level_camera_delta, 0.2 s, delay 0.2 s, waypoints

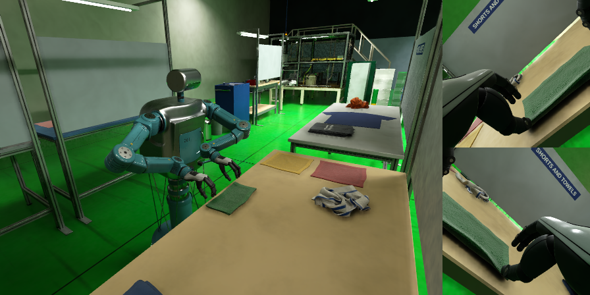R -73 580 966, 43 85 -30, 70 -52 -49, 41, tips 15 19 124, 21 75 125, 4 75 125. L 45 581 1137, 43 85 -30, -70 53 49, 42, tips 15 -19 124, 21 -75 125, 4 -75 125. Base. Camera 1435, -1 34 94, 100 3 0

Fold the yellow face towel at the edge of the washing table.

R507479504506500508502t500499500i500501500m500501500 L508475506507500510501t500501500i500499500m500499500 B500500500
